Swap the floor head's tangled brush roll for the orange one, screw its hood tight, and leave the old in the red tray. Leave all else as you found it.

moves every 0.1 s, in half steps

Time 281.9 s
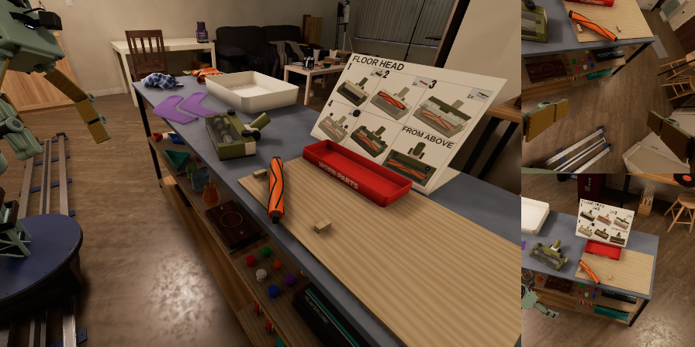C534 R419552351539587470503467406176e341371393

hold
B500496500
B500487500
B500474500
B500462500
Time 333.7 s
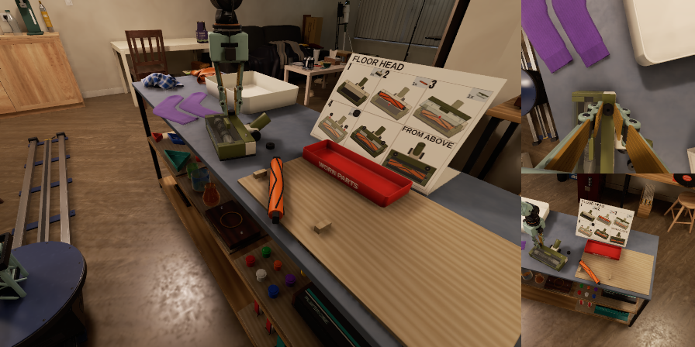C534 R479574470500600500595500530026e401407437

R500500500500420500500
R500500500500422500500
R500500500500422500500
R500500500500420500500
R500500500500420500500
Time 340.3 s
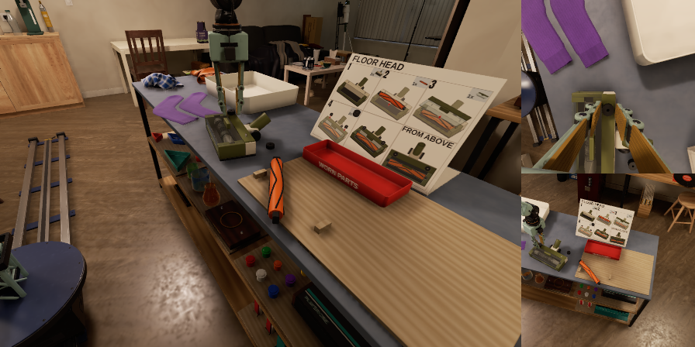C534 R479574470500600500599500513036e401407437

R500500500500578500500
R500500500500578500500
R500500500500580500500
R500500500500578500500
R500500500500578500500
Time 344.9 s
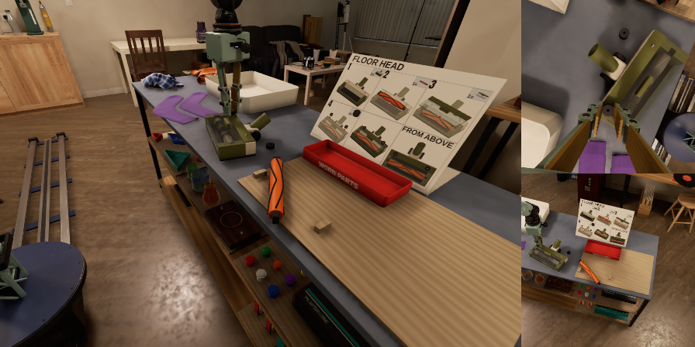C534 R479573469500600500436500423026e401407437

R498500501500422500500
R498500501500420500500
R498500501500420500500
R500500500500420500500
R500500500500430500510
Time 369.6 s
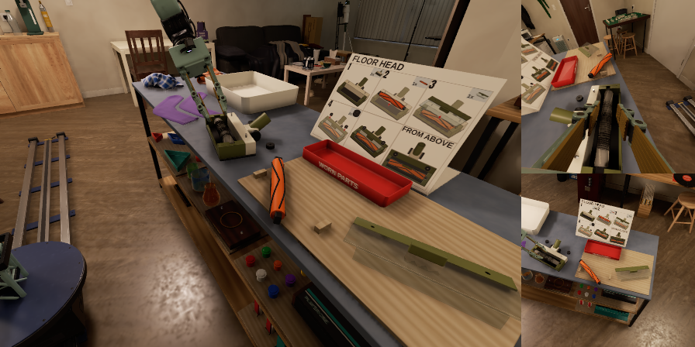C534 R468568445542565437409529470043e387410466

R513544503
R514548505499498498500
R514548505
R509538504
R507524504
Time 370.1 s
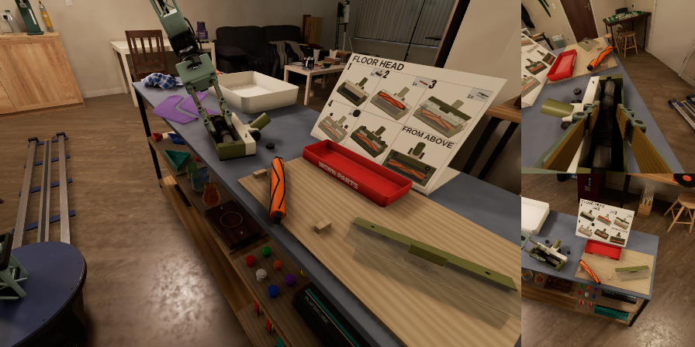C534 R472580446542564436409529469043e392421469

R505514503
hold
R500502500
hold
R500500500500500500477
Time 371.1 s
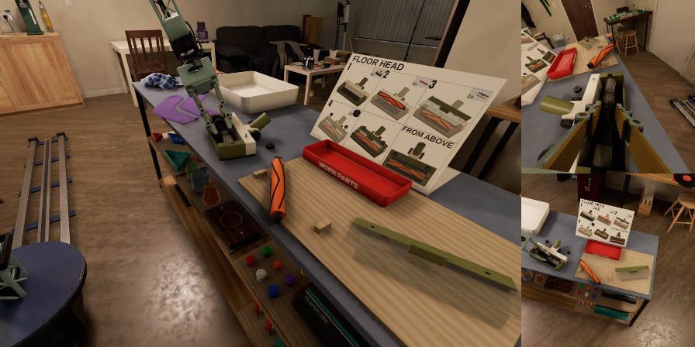C534 R472582446543564437410529469036e393422469

R500484500
R500464500
R502434499
R507414496
R531414484499498502500
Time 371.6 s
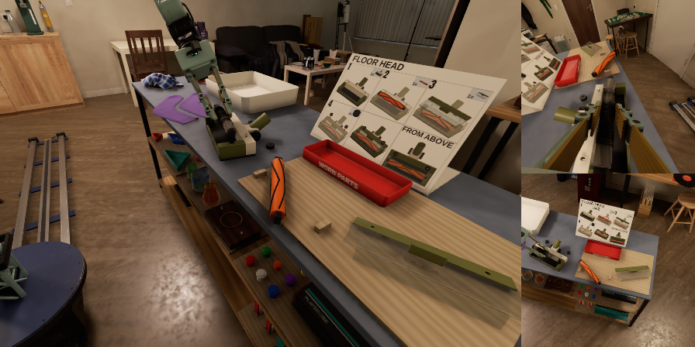C534 R474567446543565437410529468036e389412465

R557432466499496504500
R581464454497496505500
R590488450497494503500
R594500449496490501500
R591500445496488499500
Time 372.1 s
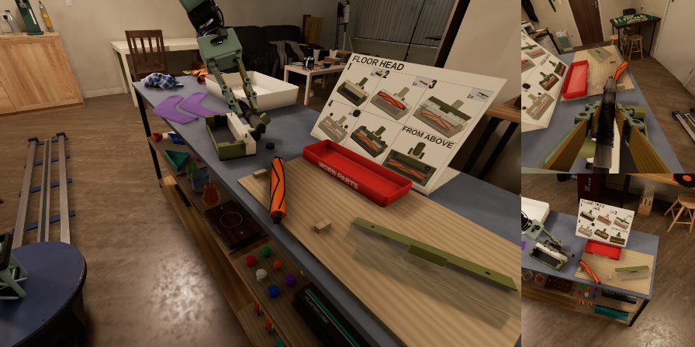C534 R496560433541566438409522464036e396410452

R592498447496488499500
R592500449498488501500
R592502449498490501500
R594498447498490501500
R594500447496488501500
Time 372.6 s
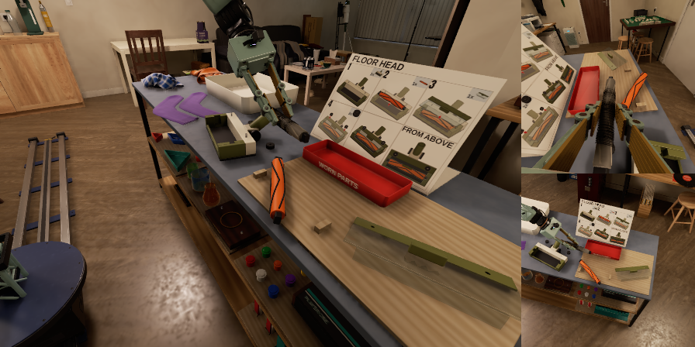C534 R521560418542567439411517457036e407419440

R592500447498488501500
R594500449498488499500
R594500447498490499500
R594500449496490501500
R594500447496488501500
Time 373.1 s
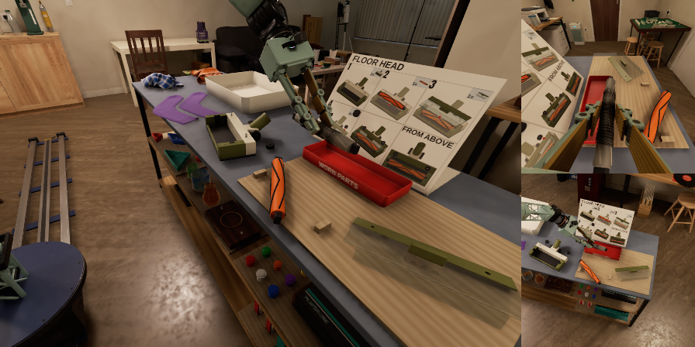C534 R547560403543568441414511450036e418431428

R592502447498488499500
R588504450497488497500
R568520461497490497500
R543534476
R522528490497496495500
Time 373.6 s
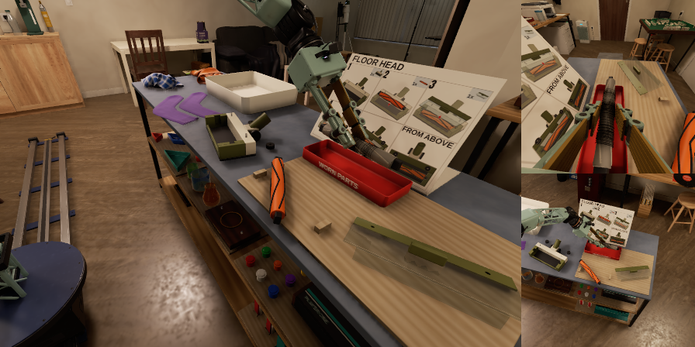C534 R565565393545569443417509445036e426447419

R508518498497496497500
R499506502
hold
hold
R500500500
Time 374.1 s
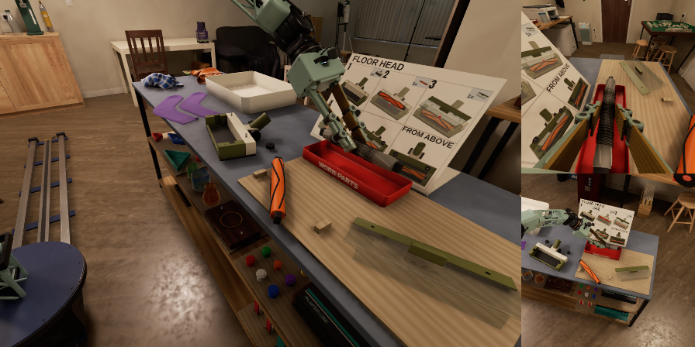C534 R565566393547567443418510444036e427448419

hold
hold
R499514502
R499530502
R498548501
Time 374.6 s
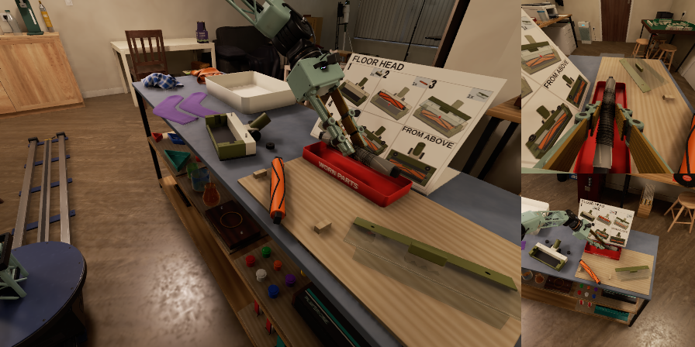C534 R565571393546568443417510444036e427450419

R498556501
R501544502499500498500
R501528502
R500514500
R500512500502500499511
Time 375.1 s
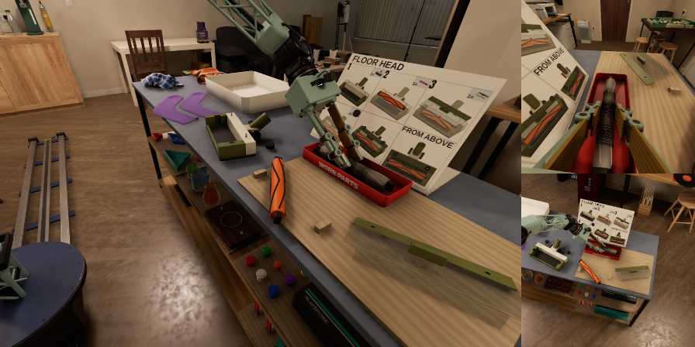C534 R565580393547567442417510444036e429458420

hold
hold
hold
hold
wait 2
R498484499
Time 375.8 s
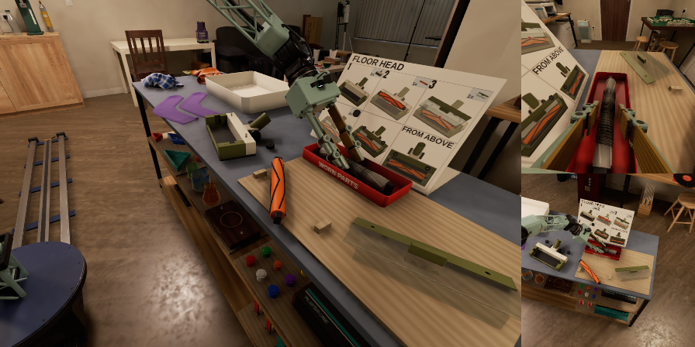C534 R565581393547567443417510445047e429458420

R495464497500500500497
R488442495
R479434489501502502500
R458448480502514501500
R436474475502528501500
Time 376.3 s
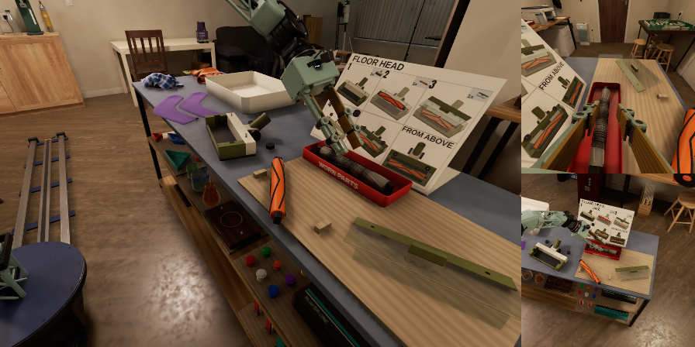C534 R559567391546567442416512447044e425444419

R420496469502536501500
R408500466501538504500
R405500463502540506500
R405502463500540506500
R405500463497540505500
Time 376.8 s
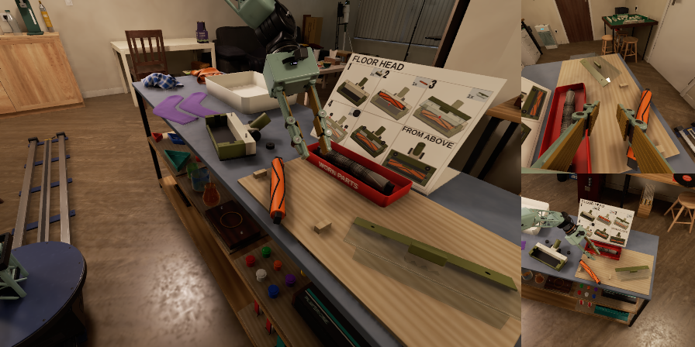C534 R535567382525569432404513477044e422436418

R406500465497540505500
R418502470495538505500
R433502474495532505500
R457502484497522505500
R477502490497514505500
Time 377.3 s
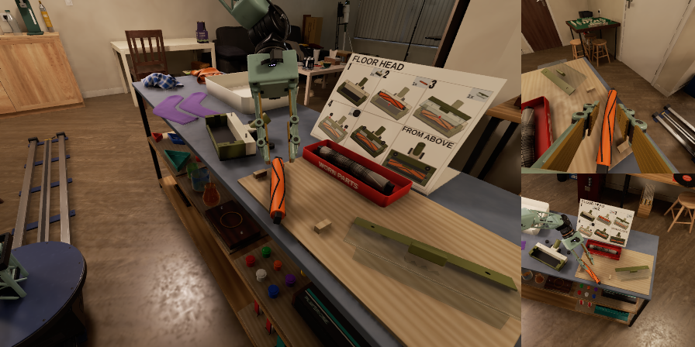C534 R515566374506568427401512503044e422434417

R491502496
hold
hold
hold
hold
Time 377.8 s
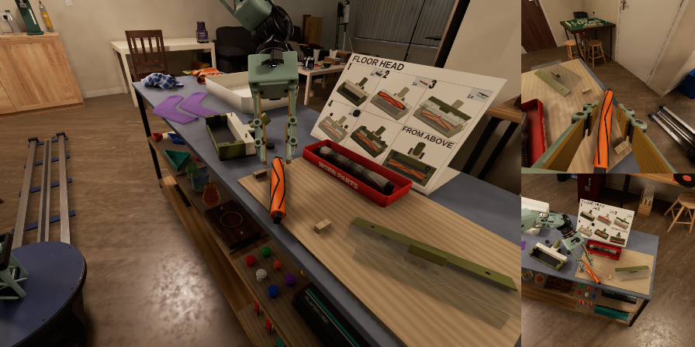C534 R514567374502567426401510506044e423435417

hold
hold
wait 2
R500514500
R502530499
R506548500
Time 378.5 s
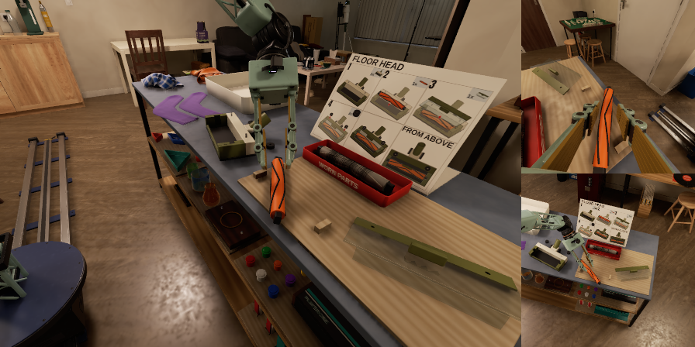C534 R514571374502567426401510506044e423438417

R506552500
R506548500
R504538499
R502526499
R502516501
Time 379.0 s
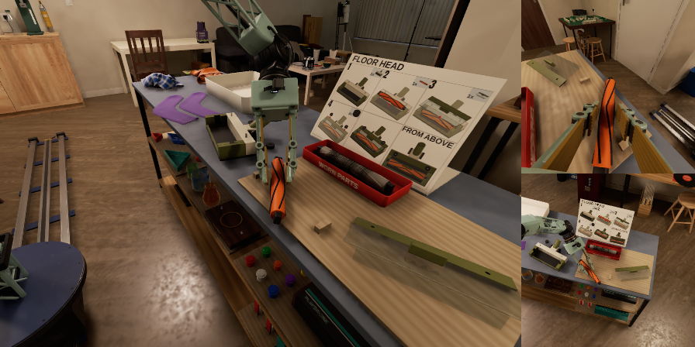C534 R516582374502567426401510507044e427448418

hold
hold
hold
R500500500500500500476
hold
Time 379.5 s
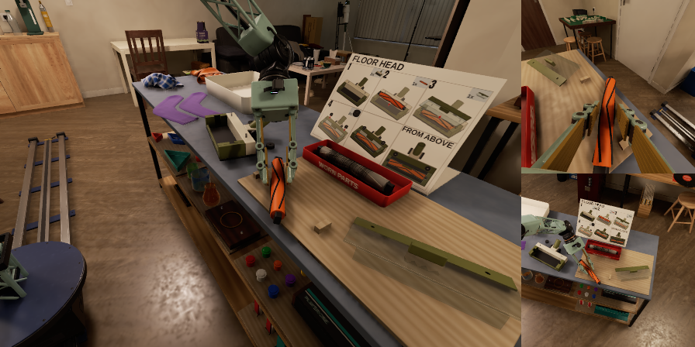C534 R516582374502567426401510506044e427448418

hold
hold
hold
hold
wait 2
R500484500
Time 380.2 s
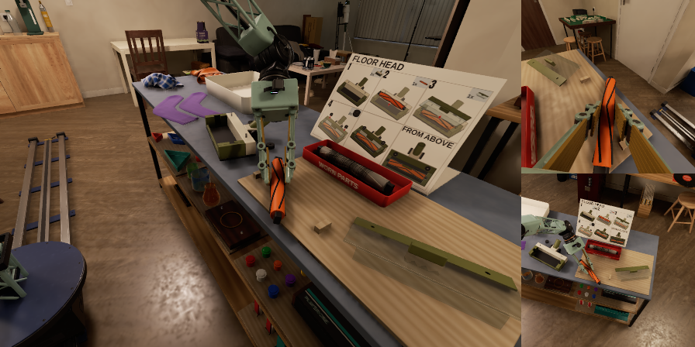C534 R516582374502567426401510506036e427448418

R498462501
R491434513502498499500
R481422532502496499500
R466440559501494498500
R453472581501490496500
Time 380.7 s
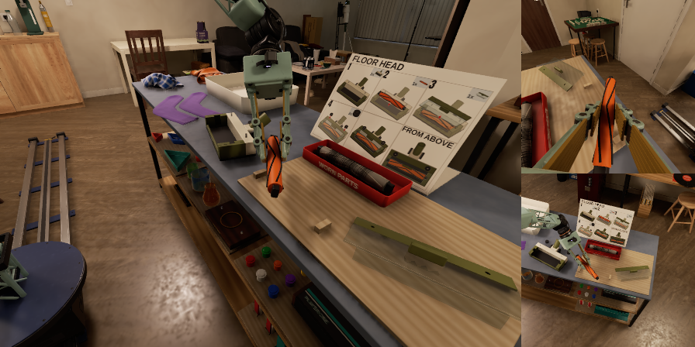C534 R512567381507568427401512502036e420432421

R446492593501488496500
R442498596503488495500
R443500591503488497500
R443498591503488497500
R444498593505490497500
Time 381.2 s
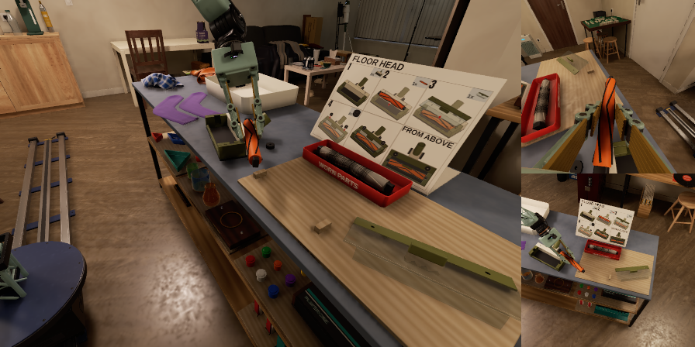C534 R496566406522568430403519488036e408418438

R444500595505488495500
R444500593503488495500
R444500593503488497500
R444500593503488497500
R445500591505488497500
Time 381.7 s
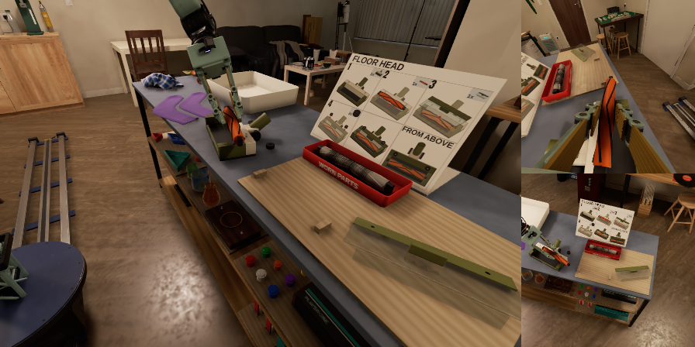C534 R481566432535568435406526476036e395411454

R452502579503490497500
R462504562503492497500
R481510538
R491510515
R499508502501500502500
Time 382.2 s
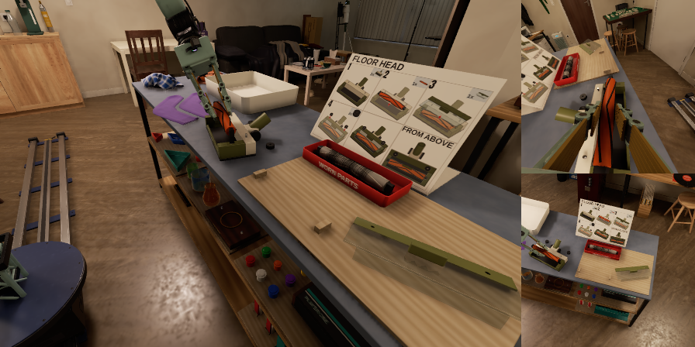C534 R472568447541568439409529471036e388409464

hold
hold
hold
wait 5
R500502500
R501506502
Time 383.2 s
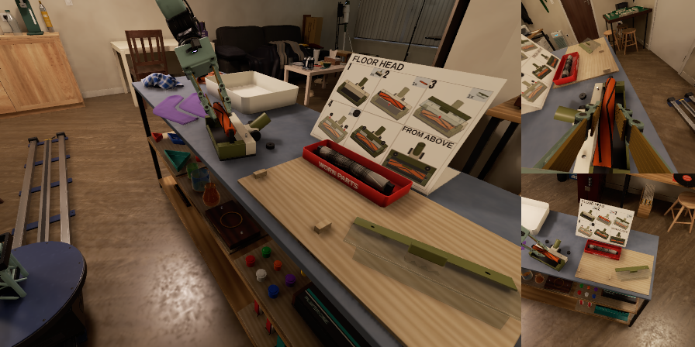C534 R472569447541568439409529470036e388410464

R501510502
R500510500499500498500
R500510500
R498512501
R498512501
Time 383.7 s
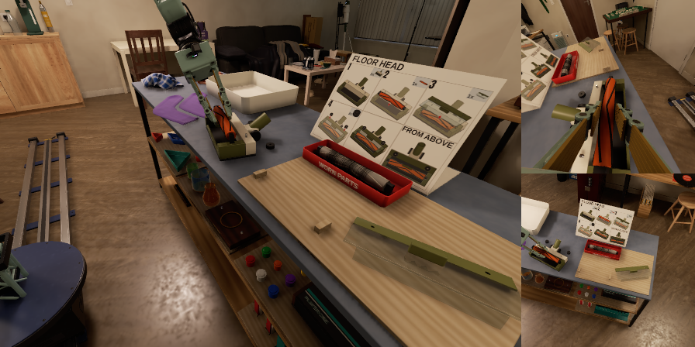C534 R472572447542567439409529470036e389412465

R500510500502500499500
R500510500
R499508498502500501500
R499506498
R501502498
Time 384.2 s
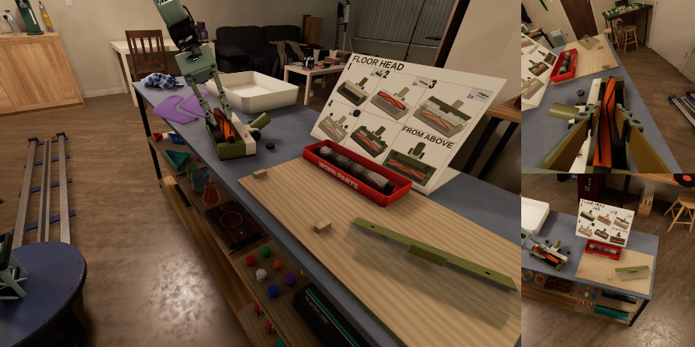C534 R472574446541568440409529471036e390413465

R501502498
R501504498498500501500
R500504500498500499500
R501508502495500497500
R498508501
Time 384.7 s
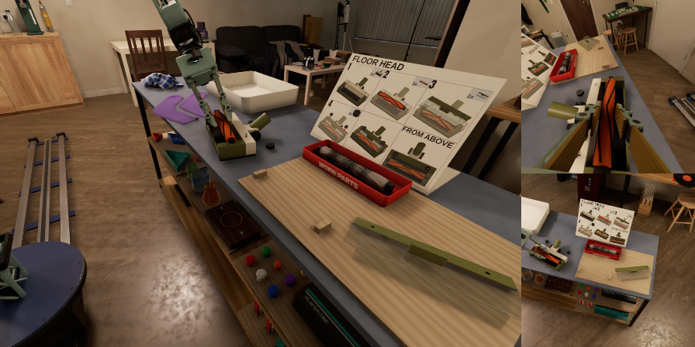C534 R472576446542567438409529470036e391415466

R498510501496500499500
R499510502496500499500
R501512502
R500510500498500499500
R500510500
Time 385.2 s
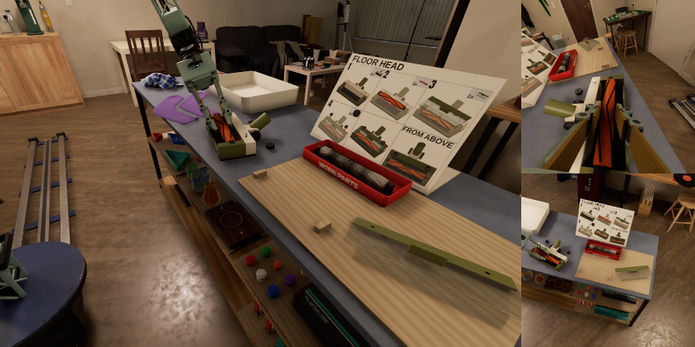C534 R472579446542565437409529469036e392419468

R500510500
R500510500
R500512500
R500512500
R500508500
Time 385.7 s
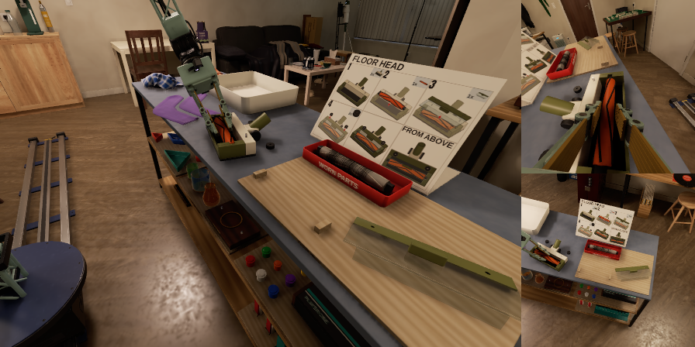C534 R472582446542564436409529469036e393422469

R500506500
hold
hold
hold
R500500500500500500500
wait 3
R500500500500500500510
R500500500500500500507
hold
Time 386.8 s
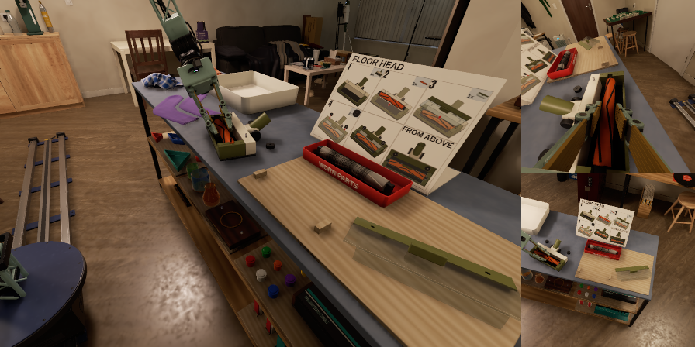C534 R472582446543564436410529469039e393423469

hold
hold
hold
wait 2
R496486499
R491468498
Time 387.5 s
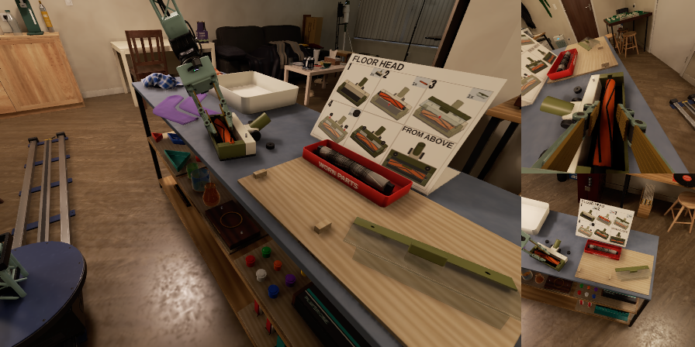C534 R472580446543564436410529469043e392422469

R485442491
R487430483501500502487
R512442460500498506500
R544468439497494511500
R563492426495494514500
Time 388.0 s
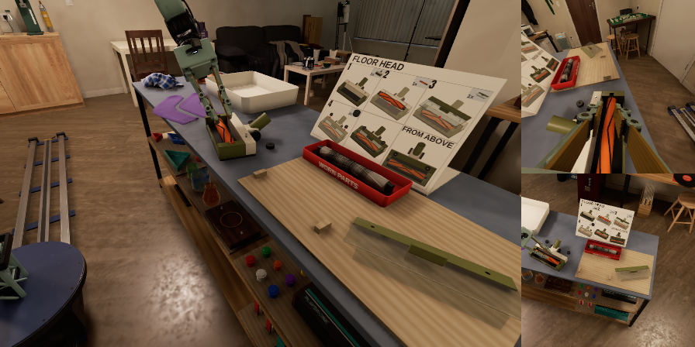C534 R476567436542566437409524465030e390409460

R569498422497494513500
R571502424497492511500
R570500422497490511500
R571500424498490509500
R572500421498490507500
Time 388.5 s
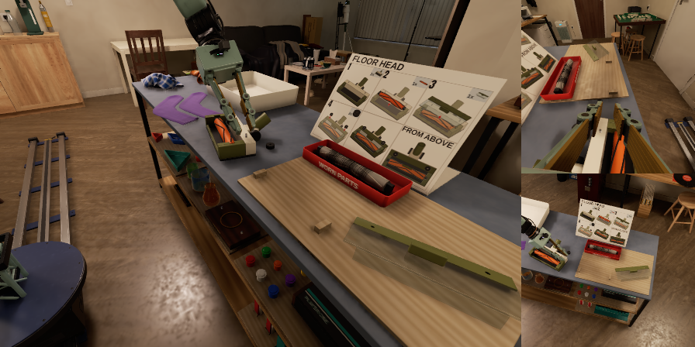C534 R495567415537569438410512459030e401411442

R572502421498488507500
R571502424498486507500
R570502422495486505500
R570502422495486505500
R572500421497486503500
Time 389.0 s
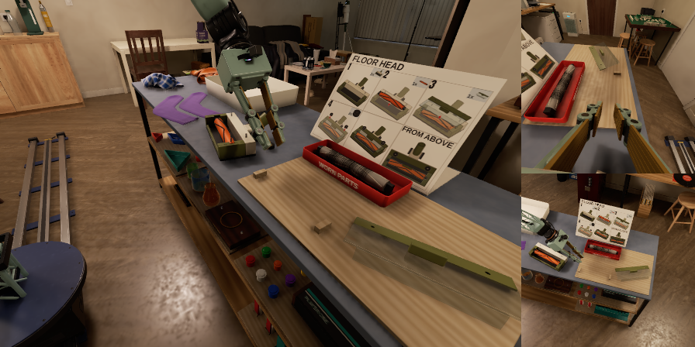C534 R514567393537571440414502449030e410416425

R571500424497486503500
R571502424495484503500
R572502421495484503500
R570500422494484502500
R571500424494484502500
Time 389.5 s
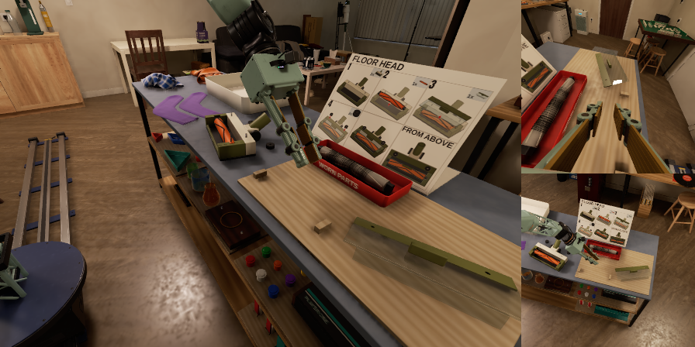C534 R532567374540571442420496440030e418422409

R573502423492482502500
R572500421492482500500
R572502421492482500500
R573502423492482500500
R573500423489482499500
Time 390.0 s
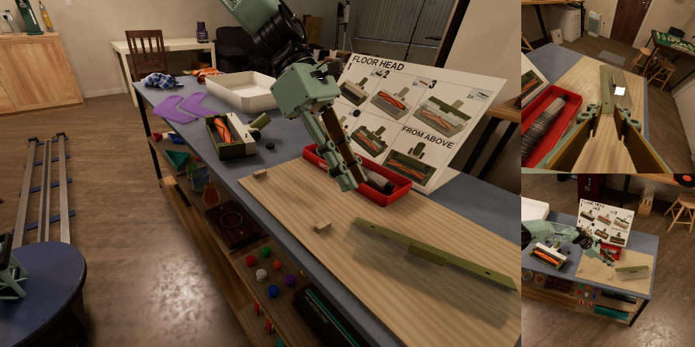C534 R553568350545569443431486429030e424432395

R572500421489482499500
R573500423489482499500
R572500421487482497500
R570502426486482495500
R563500434486484495500
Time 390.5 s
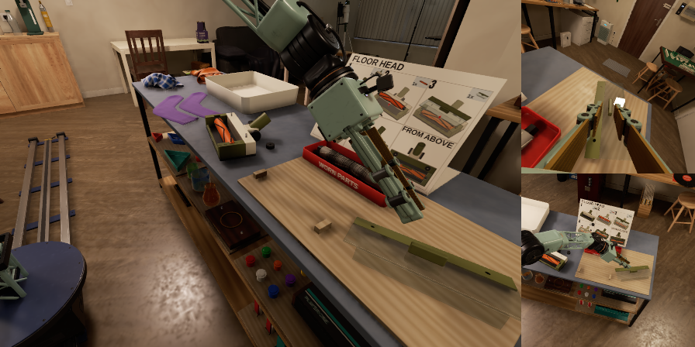C534 R572568329551564443442477422030e430446381

R549500450491486496500
R533500469493490496500
R517500485
R506500498
hold
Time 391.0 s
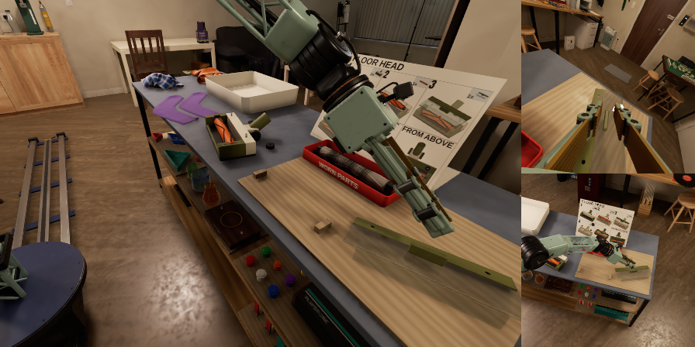C534 R578568323555561444446475420030e432453377

hold
hold
hold
hold
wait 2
R501510496
